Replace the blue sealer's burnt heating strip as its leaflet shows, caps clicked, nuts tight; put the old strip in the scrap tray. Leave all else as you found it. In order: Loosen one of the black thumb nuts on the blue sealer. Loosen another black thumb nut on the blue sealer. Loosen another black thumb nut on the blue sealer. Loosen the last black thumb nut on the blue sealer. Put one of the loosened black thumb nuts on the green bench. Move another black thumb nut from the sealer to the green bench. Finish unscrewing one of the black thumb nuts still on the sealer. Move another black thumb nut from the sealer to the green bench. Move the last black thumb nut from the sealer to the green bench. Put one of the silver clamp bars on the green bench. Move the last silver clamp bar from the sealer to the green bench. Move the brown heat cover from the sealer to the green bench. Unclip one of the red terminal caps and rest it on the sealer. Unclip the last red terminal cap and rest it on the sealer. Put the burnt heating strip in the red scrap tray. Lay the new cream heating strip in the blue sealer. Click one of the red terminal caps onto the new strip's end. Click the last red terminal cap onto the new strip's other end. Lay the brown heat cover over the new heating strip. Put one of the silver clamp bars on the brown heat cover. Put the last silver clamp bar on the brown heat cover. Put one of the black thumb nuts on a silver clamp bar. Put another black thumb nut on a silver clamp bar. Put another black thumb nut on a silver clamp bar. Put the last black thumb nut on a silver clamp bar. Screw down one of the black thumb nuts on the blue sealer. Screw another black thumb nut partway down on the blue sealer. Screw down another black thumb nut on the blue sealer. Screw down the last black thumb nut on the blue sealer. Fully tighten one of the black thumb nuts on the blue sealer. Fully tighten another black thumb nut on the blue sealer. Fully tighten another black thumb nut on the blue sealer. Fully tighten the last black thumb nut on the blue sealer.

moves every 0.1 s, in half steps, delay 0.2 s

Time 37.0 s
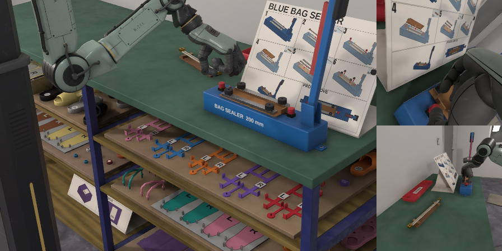C528 R521678659505600499594495466016t522532629i523581630m508552589r487549579e420652622

R510504459498536499500
R509506461498536499500
R506514464499534502500
R506520471499532502500
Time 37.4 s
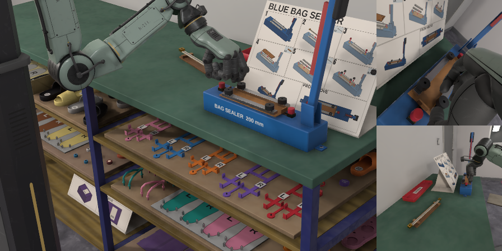C528 R522679649504600498581495442016t522532628i523581630m508552589r487549579e423652623

R504524483497520500500
R501524496
R500516500500500500500
R500508500
